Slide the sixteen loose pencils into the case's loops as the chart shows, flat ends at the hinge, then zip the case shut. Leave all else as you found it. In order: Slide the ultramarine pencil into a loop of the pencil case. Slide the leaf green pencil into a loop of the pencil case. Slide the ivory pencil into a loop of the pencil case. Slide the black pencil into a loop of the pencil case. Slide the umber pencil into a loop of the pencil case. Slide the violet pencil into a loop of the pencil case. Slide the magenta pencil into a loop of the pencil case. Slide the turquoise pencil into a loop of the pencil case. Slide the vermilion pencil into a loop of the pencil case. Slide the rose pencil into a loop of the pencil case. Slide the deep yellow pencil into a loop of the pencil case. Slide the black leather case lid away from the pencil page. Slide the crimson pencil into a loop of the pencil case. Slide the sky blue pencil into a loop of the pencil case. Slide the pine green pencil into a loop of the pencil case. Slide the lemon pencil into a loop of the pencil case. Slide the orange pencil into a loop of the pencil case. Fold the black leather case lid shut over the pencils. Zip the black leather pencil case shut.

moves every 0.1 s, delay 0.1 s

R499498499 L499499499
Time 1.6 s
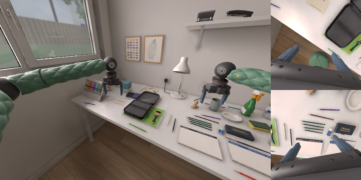C526 R621588380500600500599500486110e682551270 L457584404500600500599500486110e350545339

R499496499 L499496499
R499490499e498493506 L499490499e504494504
R499482499e498484506 L499482499e504485504
R499474499e498476506 L499475499e504477504
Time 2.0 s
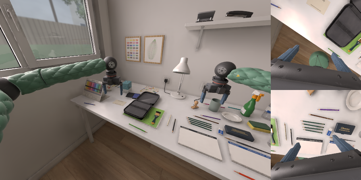C526 R621588380500600500599500486110e682552270 L457584404500600500599500486110e350546339

R499471498e497476507 L499472499e504477504
R499468499e497476507 L499469499e505476504
R499474500e497479507 L500474499e505479504
R499478500e497481507 L500478499e504482504
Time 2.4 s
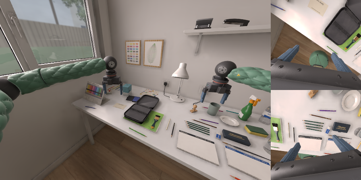C526 R621587380500600500599500486110e682552270 L457582404500600500599500486110e350546339

R499478499e497481506 L499479499e504483504
R499480499e498482506 L499480499e504484504
R499483498e498483506 L499484499e503484504
R499490499e498488506 L499491499e504489504
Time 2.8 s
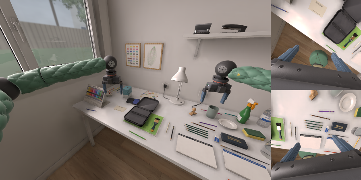C526 R621587380500600500599500486110e682551270 L457582404500600500599500486110e350545339

L499496499
hold
hold
hold
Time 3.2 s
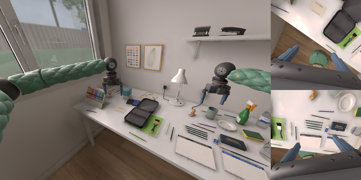C526 R621589380500600500599500486110e682551270 L457584404500600500599500486110e350545339

R499497498
hold
R496498500501501501500
R492499501501502502500
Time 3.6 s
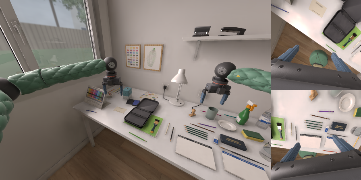C526 R621588380500600500599500486110e682551270 L457584404500600500599500486110e350545339

R488501502501502503500
R484501504501503505500
R479502505502505506500
R474502505502506508500e496502510
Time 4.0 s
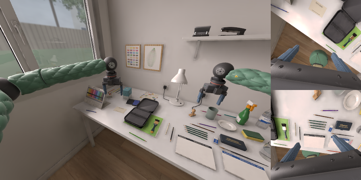C526 R616589382494600502598506481110e682552271 L457584404500600500599500486110e350545339

R470502505502507510500e494501513
R466501506502508511500e495503512
R462501507502509513500e494505514
R458499507501510514500e493506516
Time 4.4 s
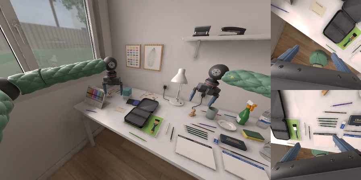C526 R603591385480598506593521471110e681552274 L457584404500600500599500486110e350545339

R454499506500512516500e492506517
R450497506498513518500e492506517
R448495506497515520500e492509517
R446492506496516521500e491509518
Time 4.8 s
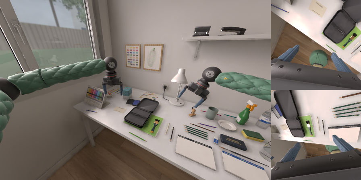C526 R583590388458590510579541455110e679554278 L457584404500600500599500486110e350545339

R444490505493516523500e491508518
R443487504491517525500e490511519
R443483504489518526500e490510518
R444481504486519526500e489512520
